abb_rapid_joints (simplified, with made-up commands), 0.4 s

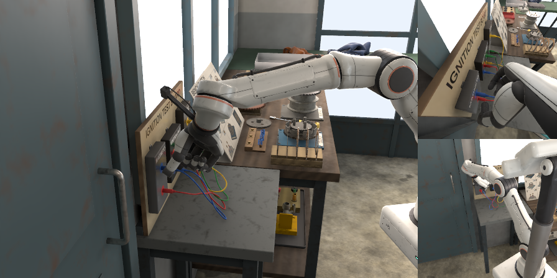R joints -1 36 64 -59 87 114, 802 -118 168, 52 -2 -85, -45 -86 -26, 25, tips 24 34 155, 24 99 157, 8 62 105, -14 57 93, -30 56 85. Torso joints 439. Base. Camera 868 906 724, -14 -90 -41, -99 16 -1
MoveAbsJ [-1.0,36.0,64.3,-59.2,87.3,114.1], v10, fine, tool0;
g_MoveTo 25.2;
Set_thumb [23.6,34.1,154.8];
Set_index [23.5,98.9,156.6];
Set_middle [8.3,62.3,105.0];
Set_ring [-14.0,57.0,93.4];
Set_little [-30.2,55.7,84.8];
Set_torso [438.8];
Set_base [0.0,0.0,0.0];

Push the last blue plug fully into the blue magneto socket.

MoveAbsJ [-1.0,35.1,64.7,-59.4,87.9,113.6], v30, fine, tool0;
g_MoveTo 25.1;
Set_thumb [23.6,33.7,155.1];
Set_index [24.0,98.9,156.6];
Set_middle [8.3,62.4,105.2];
Set_ring [-14.0,56.9,93.5];
Set_little [-30.4,55.8,84.4];
Set_base [0.2,-0.1,0.0];
